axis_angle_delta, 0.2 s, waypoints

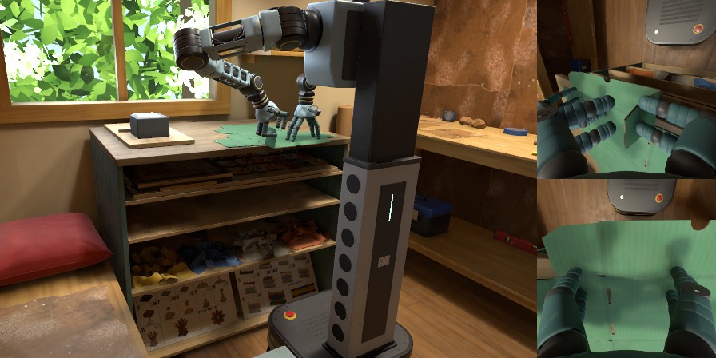R 404 -83 865, 1 0 -100, -4 100 0, 112, tips 19 -66 131, 19 66 131, -19 66 131, -19 -66 131. L 335 83 901, 2 -57 -82, -3 82 -57, 25, tips 19 21 109, 19 -20 109, -19 -20 109, -19 20 109. Base. Camera -917 883 1180, 82 -50 -29, -51 -86 4

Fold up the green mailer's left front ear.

right position: 0.2 -0.1 1.4; rotation: 0.10 0.74 0.66 0.1; gripper: 9.4; thumb: 0.0 1.2 0.0; index: 0.0 -1.3 0.0; middle: 0.0 -1.2 0.0; ring: 0.0 1.2 0.0
left position: -0.1 3.5 1.6; rotation: -0.20 0.57 -0.80 0.2; gripper: 2.5; thumb: 0.0 0.0 -0.1; index: 0.0 0.0 0.0; middle: 0.0 0.0 0.0; ring: 0.0 0.0 0.0
base: 0.0 0.0 0.0
